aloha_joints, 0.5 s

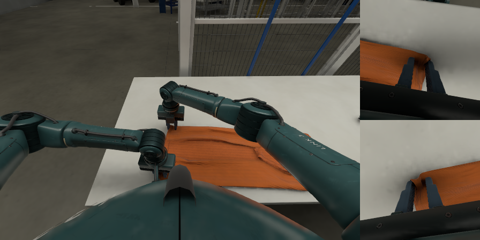R joints 68 -4 -84 49 69 -81 -123, 531 37 816, 1 1 -100, -7 -100 -1, 23. L joints 67 30 -99 119 62 -82 87, 306 70 816, 0 0 -100, 11 99 0, 22. Torso joints 410. Base. Head 0 48. Camera 107 -1 1336, 67 0 -74, 0 -100 0
[1.165, 0.526, -1.731, 2.085, 1.084, -1.438, 1.510, 0.20, 1.194, -0.065, -1.458, 0.852, 1.198, -1.418, -2.146, 0.21, 0.410, 0.000, 0.000, 0.000, -0.002, 0.839]

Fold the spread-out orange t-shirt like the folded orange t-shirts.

[1.163, 0.515, -1.734, 2.076, 1.081, -1.444, 1.512, 0.06, 1.186, -0.052, -1.458, 0.867, 1.195, -1.406, -2.145, 0.06, 0.410, 0.000, 0.000, 0.000, -0.003, 0.839]
